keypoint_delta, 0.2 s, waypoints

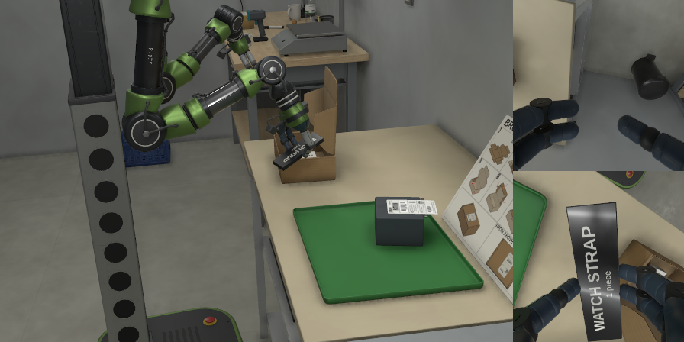R 79 609 1644, 9 92 38, -63 -24 73, 36, tips 0 -26 145, 12 27 147, -12 27 147. L -42 544 2251, 38 92 9, -23 0 97, 35, tips 0 26 129, 12 -26 130, -12 -25 131. Base. Camera 1589, -2 38 93, 100 5 0

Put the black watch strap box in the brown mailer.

R487500544478503487475521440t500515495i500488497m500487497 L500500500499500504501500495t500500500i500500500m500500500 B500500500
